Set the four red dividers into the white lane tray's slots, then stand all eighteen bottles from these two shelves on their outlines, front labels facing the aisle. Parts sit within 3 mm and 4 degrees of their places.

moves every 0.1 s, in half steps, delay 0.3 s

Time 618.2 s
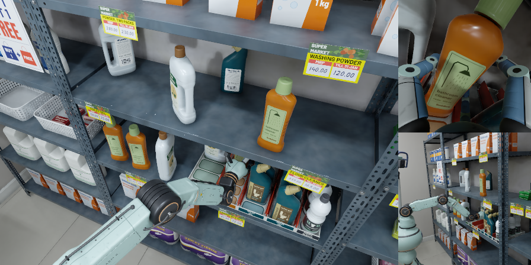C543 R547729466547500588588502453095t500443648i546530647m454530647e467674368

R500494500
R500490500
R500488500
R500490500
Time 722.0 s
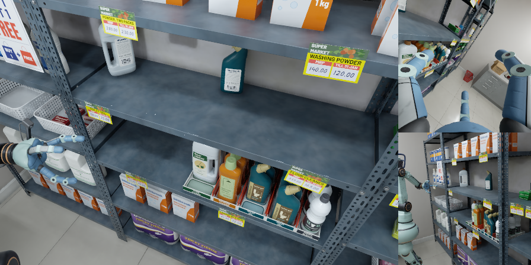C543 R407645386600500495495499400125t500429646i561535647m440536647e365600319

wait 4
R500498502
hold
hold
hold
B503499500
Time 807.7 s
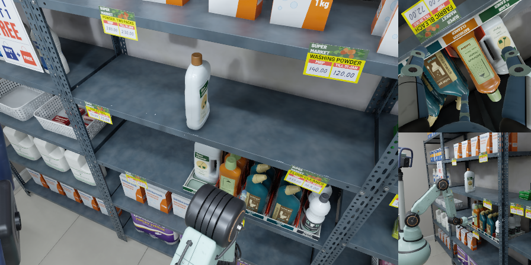C543 R524737405516535592458418539142t500418647i571541647m429541647e503630333

R434496535500488466500
R438496535498488466500
R440496536498488466500
R444496536500488466500
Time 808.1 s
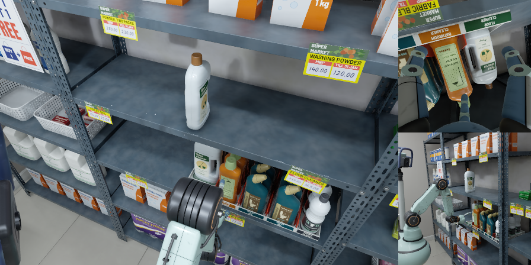C543 R509735413516532593434433534142t500418647i571541647m429541647e493631338

R453498541500490466500
R461498548500490464500
R471502547498490466500
R483504546497492472500
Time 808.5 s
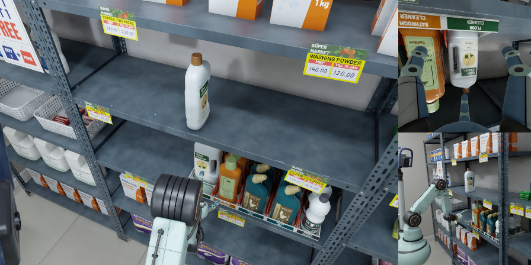C543 R495734421516529595416454528142t500418647i571541647m429541647e483632343

R493508547500494480500
R501510550499496488500
R506512553
R508512553
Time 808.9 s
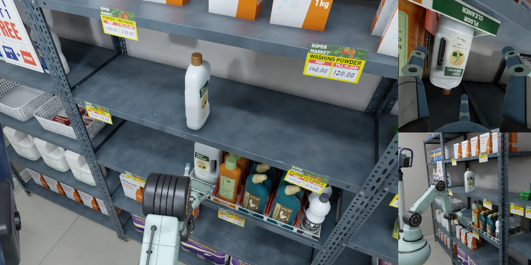C543 R489734431516526595405477522142t500418647i571541647m429541647e478636347

R509514547
R508510539
R504506521
hold
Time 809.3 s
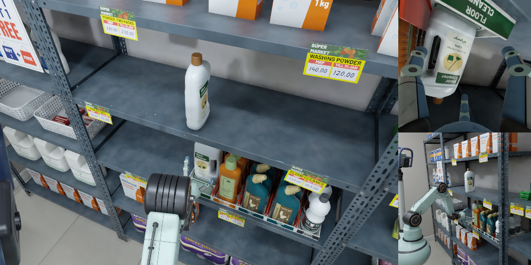C543 R490737443516525596404482520142t500418647i571541647m429541647e478641351

R500500500
hold
hold
hold
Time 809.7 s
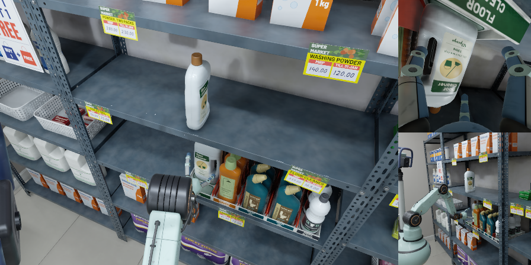C543 R491738448516525596404482520142t500418647i571541647m429541647e479644353

hold
R503504512
R505508525502500498500
R507510531
R505508531
R505508525
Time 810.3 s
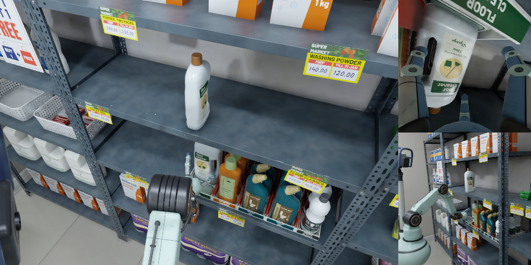C543 R491739449516525596404482520142t500418647i571541647m429541647e479645353

R504506521
R504504517
R502504514
R501502508
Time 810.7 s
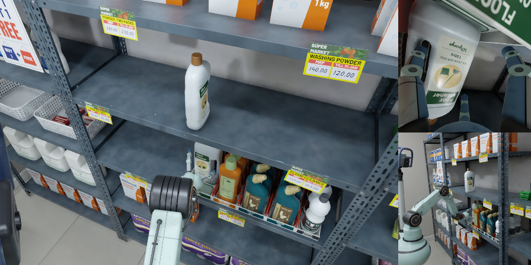C543 R493741456516524596404483520142t500418647i571541647m429541647e479649356

hold
hold
hold
hold
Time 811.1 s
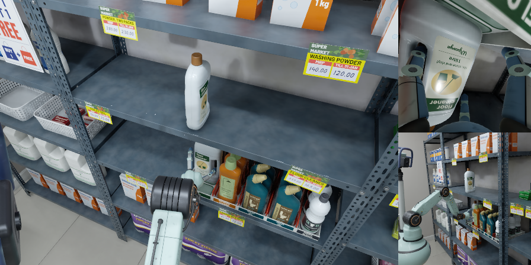C543 R493741459516524596404483520142t500418647i571541647m429541647e479651357

hold
hold
R496500502
R492500503
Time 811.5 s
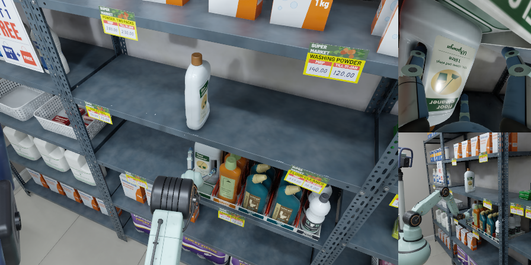C543 R493741459516524596404483520142t500418647i571541647m429541647e479651357

R492500503t500501500
R492500503
hold
R496500502t500504501
Rt500505501
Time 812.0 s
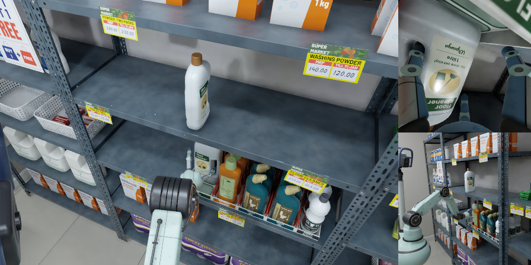C543 R492741459516524596404483520142t500416646i571541647m429541647e479651357

hold
Rt500505502
Rt500505502
Rt500505502
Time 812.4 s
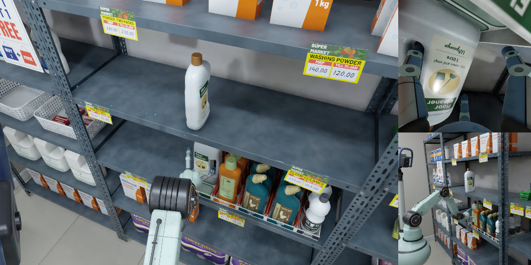C543 R491741460516524596404483520142t500416645i571541647m429541647e478651357

hold
hold
Rt500504502
hold
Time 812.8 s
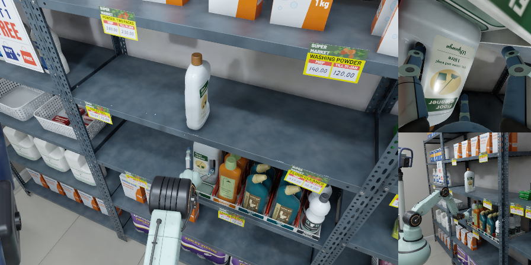C543 R491741459516524596404483520142t500418646i571541647m429541647e478651357

hold
R496500502
R492500501t500502501
R492500501
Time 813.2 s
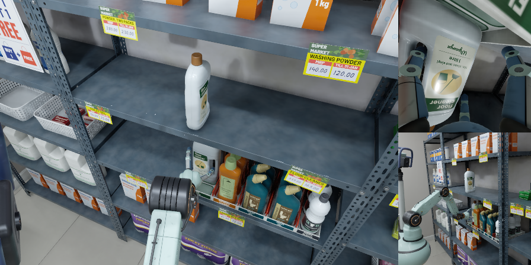C543 R491741460516524596404483520142t500419647i571541647m429541647e478651357

Rt500503501
hold
hold
R500500498
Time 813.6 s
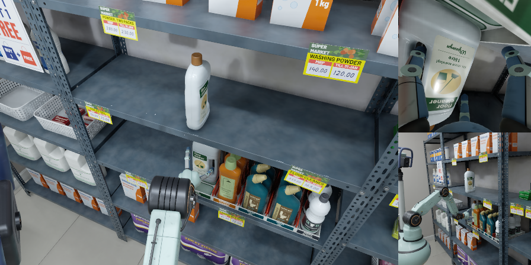C543 R490741460516524596404483520142t500418647i571541647m429541647e477651357

R501500494t500503500
R499496488t500502500
R498494480
R495492469
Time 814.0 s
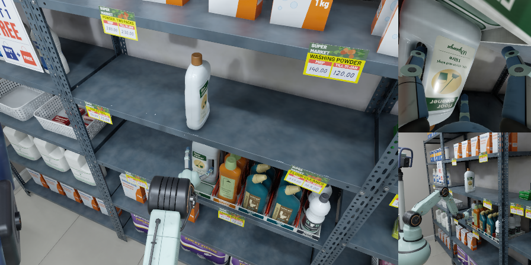C543 R490741460516524596404483520142t500419647i571541647m429541647e477651357

R494490461t500498500
R494490463
R495492471
R498496486
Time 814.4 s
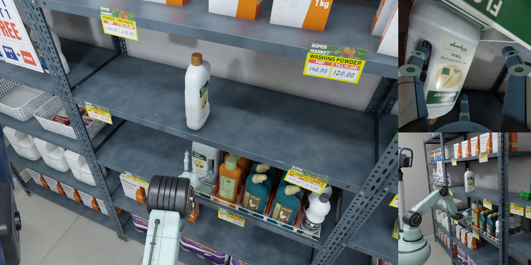C543 R490740455516524596404483520142t500421647i571541647m429541647e477649355

hold
hold
hold
hold
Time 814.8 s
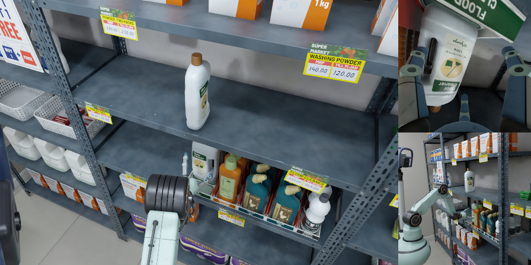C543 R488738449516524596404483520142t500419647i571541647m429541647e477645353

R496492479t500511500i490494500m510494500
R493484457t500509502i488493504m511493504
R489474438500500498500t500502499i497499499m502499499
R488466428502498496500t500500499i498499499m502499499
R492446429505488494500i500500498m500501498
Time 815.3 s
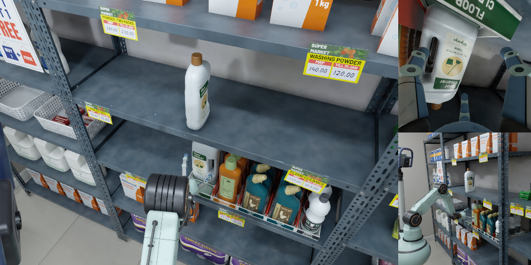C543 R488737446516524596404483520135t500424648i566538647m434538647e477644353

R499428437507480495500t500503499i498499499m502499499
R506414448509472495500t500504500i499499500
R507408458506468497500t500515502i481489502m519489502
R508402463504466498500t500502500i499500500m501499500
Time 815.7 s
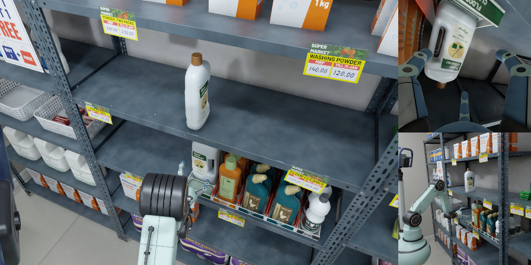C543 R486728431511522597402485514129t500426647i562536647m438536647e477634345

R508400465504464496500t500507501i489494501m511493501
R510402467506464497500t500494498i509505498m492505498
R510402467506466499500t500496499
R509402469506464499500
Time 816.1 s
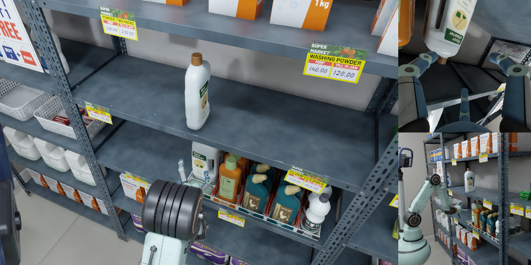C543 R486707421489517598401488491110t500435648i553531648m446531648e484619328

R509402469506464497500
R513408473506466499500
R514412479506468499500m499500500
R517414492506468499500
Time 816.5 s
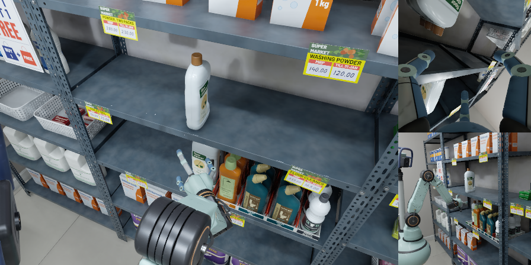C543 R487686413464514592407491465122t500431647i560534647m440535647e486609311

R520416502506468501500
R527416513506466501500
R532414520506466501500
R533414526506466501500
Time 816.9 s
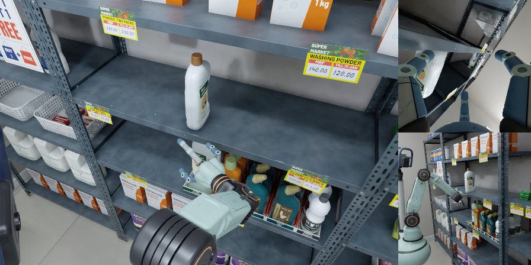C543 R490666409443511582418494444124t500430647i560535646m439535646e486606303

R533416530506466503500
R530422537508468503500
R527432543510472505500
R518456540511482507500
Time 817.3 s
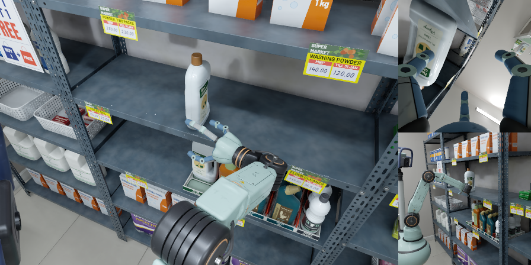C543 R497647413424509565435496424124t500430647i560535646m439535646e493610308

R508478533511490507500
R502490518
R499496508504500502500
hold
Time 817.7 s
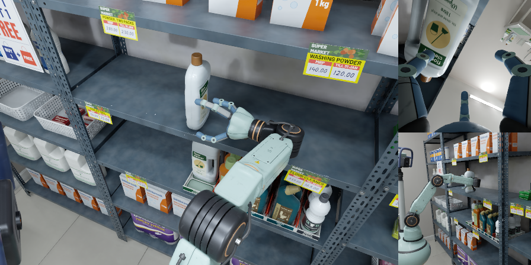C543 R502635421414504550450499414124t500430647i560535646m439535646e503620321

hold
hold
hold
hold
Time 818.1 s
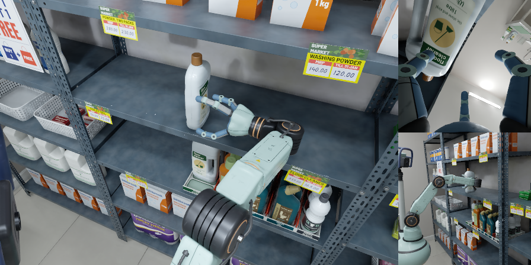C543 R502634423413502549451500413124t500430647i560535646m439535646e504623324

R502498520
R503498543502502500500
R502500559502504500500
R499498560500504502500
R488498551
R478498540
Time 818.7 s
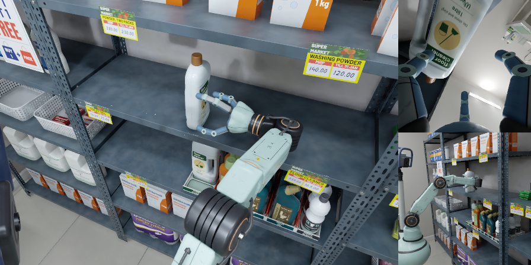C543 R502634427413501550450501413124t500430647i560535646m439535646e505626327

R471498529502502500500
R470500521
R472500517
R474500515
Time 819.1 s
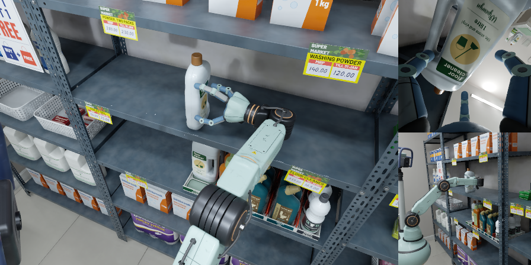C543 R500633439414501551449500414124t500430647i560535646m439535646e506633334

R485502510
Ri500499501
R500500502t500498500
hold
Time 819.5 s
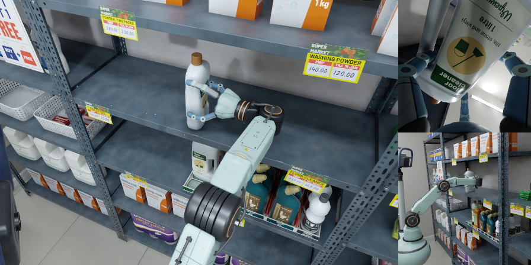C543 R494633443414500552448501414124t500431647i561536646m439535646e503633336

Rt500499500i491495500m509495500
Rt500512501i489494501m512493501
Rt500515501i488493501m512493501
Ri485490500m508496500
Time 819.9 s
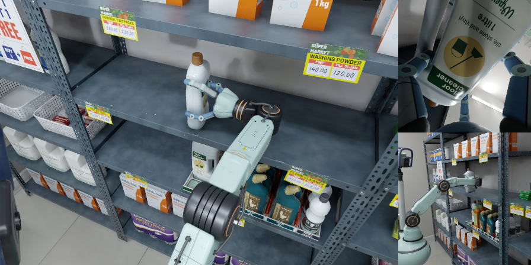C543 R493633443415500552448501415124t500431647i561535647m439535646e503633336

Ri484487500m511493499
Ri486486500m510492499
Ri491488501m507493500
Ri495489501m503494500
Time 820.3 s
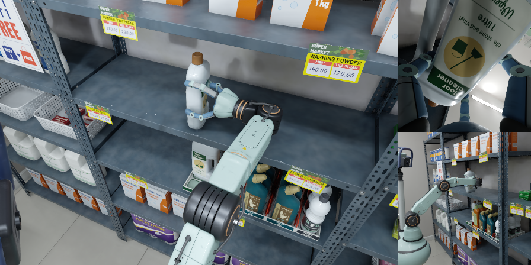C543 R493633444414500552448501414109t500436647i553534647m448531647e503633336

Rt500512501i497490501m501495500
Ri498490500m500495500
hold
hold
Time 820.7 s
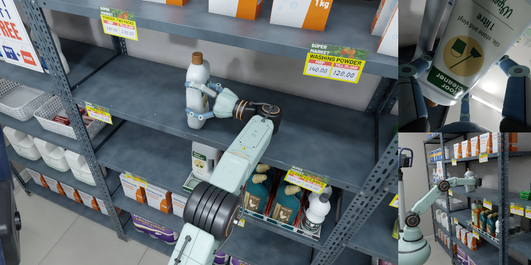C543 R493633444414500552448501414104t500434647i549532647m452530646e503633336

Rt500519499
Rt500520499
hold
Rt500517500i497489500m501493500
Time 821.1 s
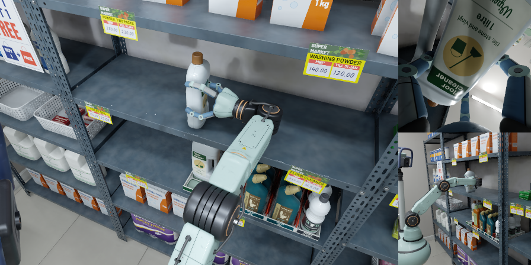C543 R493633444414501552448501414105t500434647i550531647m452530646e503633336

hold
Ri496489500
hold
hold
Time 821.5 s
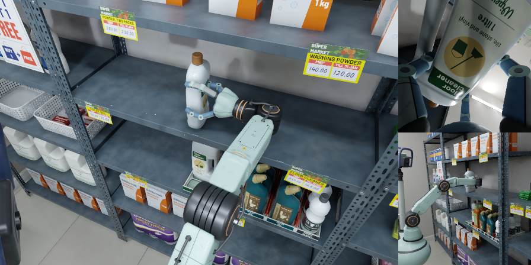C543 R493633444414500552448501414104t500436646i550532647m452531646e503633336

hold
Rt500521500i495492499m507491501
Rt500522499i494489498m508491500
Ri495486498
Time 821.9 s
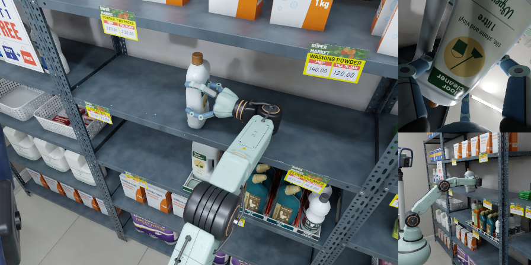C543 R493633444414500552448501414104t500436646i550532647m452531646e503633336

Rt500521500i493482499m506490500
Ri491477498
Ri488475498
hold
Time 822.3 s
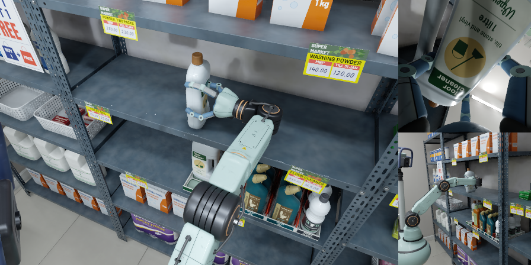C543 R493633444414500552448501414103t500438646i550533646m453531647e503633336

hold
hold
R498498500
R498494500
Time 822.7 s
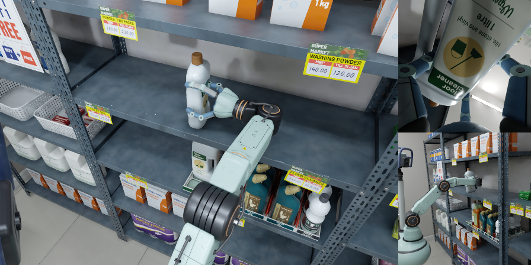C543 R493633444415500552448501415103t500436646i550530646m453530647e503633336

R500488498
R500482498
R500472498
R498468496
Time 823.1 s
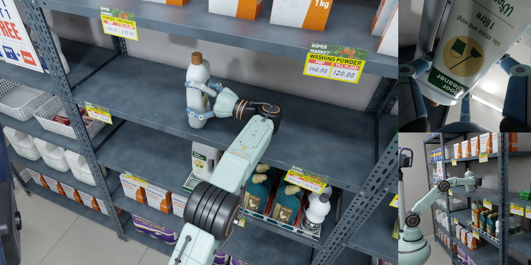C543 R493633444414500552448500414103t500436646i551529646m454530647e503633336

R498474496
hold
hold
hold
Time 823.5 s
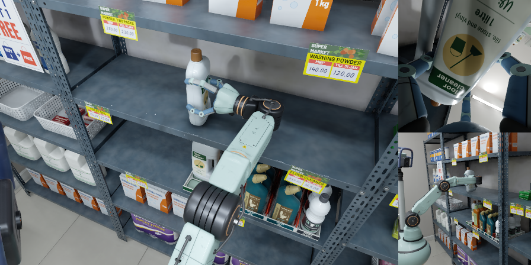C543 R493629444414501552448500414103t500436646i554528646m456531647e503633336

R490494483502508500500
R480494466502516500500
R466492444502524498500
R461496433502530498500
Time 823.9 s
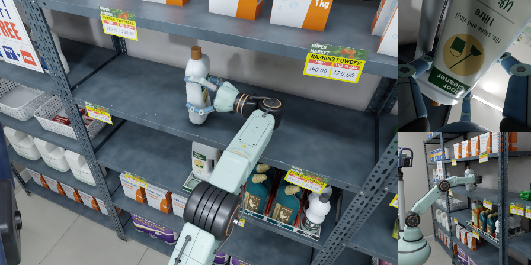C543 R493628444415501552448500415103t500436646i554528646m456531647e503633336

R458500427500532498500
R456502427500534498500
R454502427500534498500
R454506429500534498500
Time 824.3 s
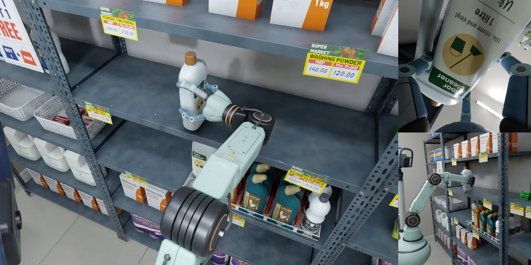C543 R487628434425499566434500425103t500436646i554528646m457531647e492615318

R459518437500534498500
R465532452500532498500
R475552471502532500500
R483566490502532500500
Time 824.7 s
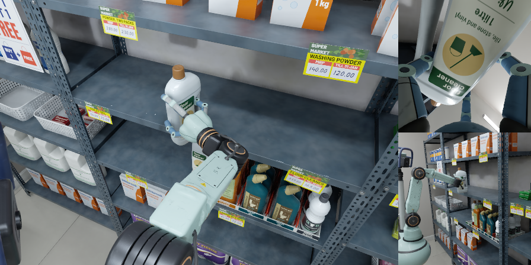C543 R477630419445499584416499445103t500436646i554528646m457531647e477602292

R489574505500530500500
R493572511500528500500
R494572513500528498500
R496574516500530498500
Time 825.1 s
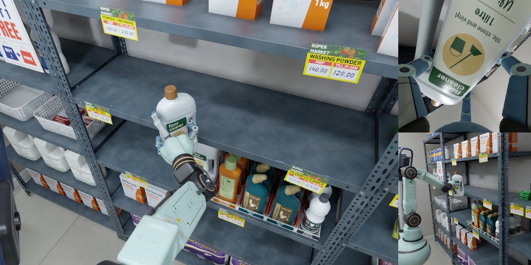C543 R472641412468498595405499468103t500436646i554528646m457531647e471600280

R498580518500532500500
R498584518502532500500
R500588516500532498500
R502588514500532498500
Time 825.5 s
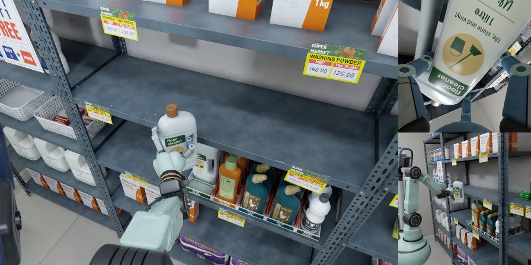C543 R471659415490498599401498490103t500436646i554528646m457531647e472601289

R506584515500530498500
R510584517500528498500
R514584522502526500500
R515582528502526500500
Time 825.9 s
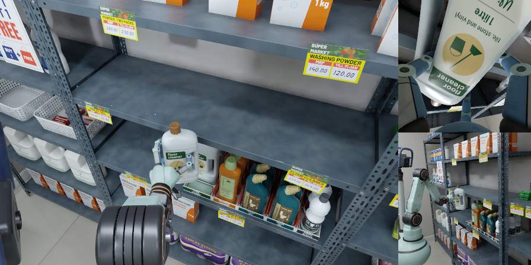C543 R472678419514498599401497514103t500436646i554528646m457531647e469607310

R518578536500526500500
R523572545500526500500
R528558553500524498500
R530542560500522498500
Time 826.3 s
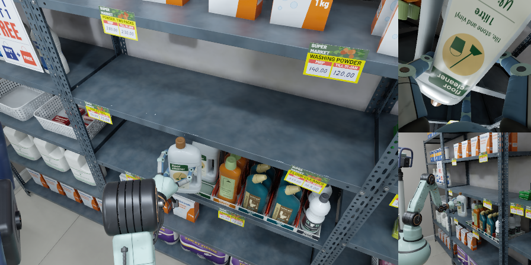C543 R475698425534497594406495533103t500436646i554528646m457531647e463620332

R533528566500520500500
R535522570498518500500
R528518555498512498500
R518516536
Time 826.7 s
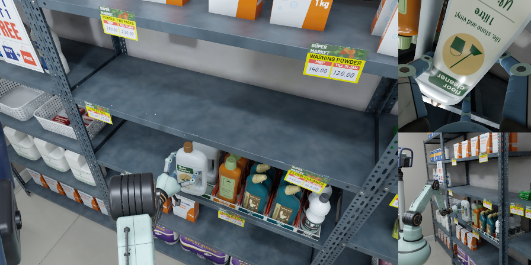C543 R481711435549497587413495549103t500436646i554528646m457531647e459635347

R506508515
R502498502500500500500
hold
R500494500498500498500
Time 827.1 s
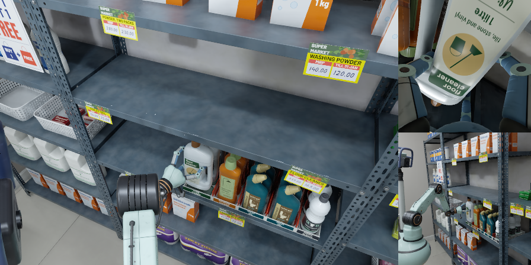C543 R488718448559497581419495559103t500436646i554528646m457531647e460645354

R500494500
hold
hold
hold
